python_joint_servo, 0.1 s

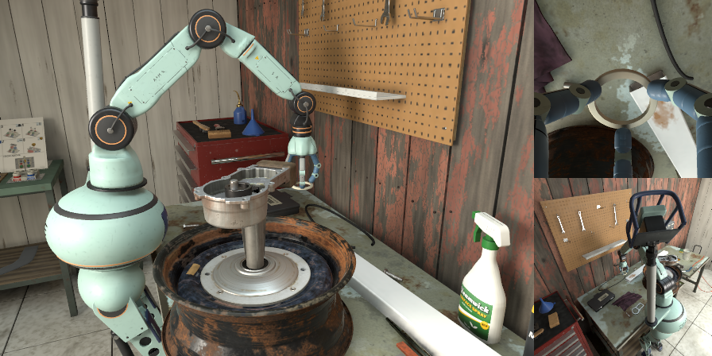R joints 8 38 92 2 45 46, 541 -75 212, 1 1 -100, 58 -82 0, 53, tips 0 -31 146, 28 17 146, -34 20 147. Torso joints 318. Base. Camera 12 -1206 610, 32 90 -30, 94 -35 -3
arm.servo_j([0.142, 0.660, 1.609, 0.029, 0.792, 0.796])
arm.gripper.move(0.053)
arm.move_thumb(0.000, -0.031, 0.146)
arm.move_index(0.028, 0.017, 0.146)
arm.move_middle(-0.034, 0.020, 0.147)
torso.move(0.318)
base.move(0.000, 0.000, 0.000)

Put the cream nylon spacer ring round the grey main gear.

arm.servo_j([0.193, 0.540, 1.721, 0.031, 0.810, 0.691])
arm.gripper.move(0.038)
arm.move_thumb(0.000, -0.004, 0.134)
arm.move_index(-0.004, -0.002, 0.128)
arm.move_middle(0.001, -0.001, 0.130)
